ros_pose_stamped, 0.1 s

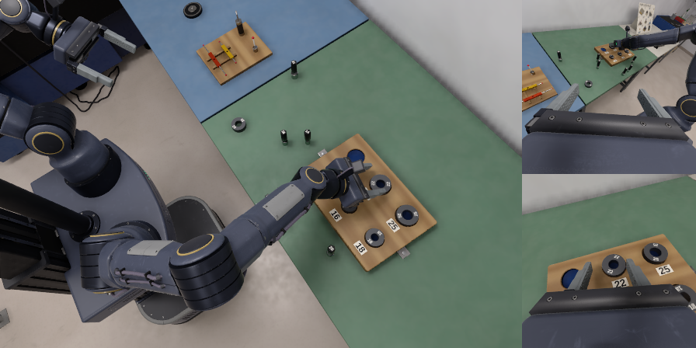R 677 -348 66, 78 -18 -60, -23 -97 0, 63. L 307 153 311, 53 -69 -49, -70 -68 22, 110. Base. Camera 364 -525 925, 10 38 -92, 83 -53 -13
right_pose: {position: {x: 0.6771, y: -0.3481, z: 0.0662}, orientation: {x: 0.889, y: -0.103, z: 0.443, w: 0.050}}
right_gripper: {position: 0.0633}
left_pose: {position: {x: 0.3075, y: 0.1533, z: 0.3107}, orientation: {x: 0.816, y: -0.282, z: 0.420, w: 0.279}}
left_gripper: {position: 0.1100}
base: {forward: 0.0000, left: 0.0000, turn_left: 0.000}

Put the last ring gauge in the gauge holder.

right_pose: {position: {x: 0.6483, y: -0.3085, z: 0.0843}, orientation: {x: 0.895, y: -0.070, z: 0.440, w: 0.036}}
right_gripper: {position: 0.0603}
left_pose: {position: {x: 0.3073, y: 0.1532, z: 0.3108}, orientation: {x: 0.816, y: -0.282, z: 0.420, w: 0.279}}
base: {forward: 0.0001, left: 0.0000, turn_left: 0.000}
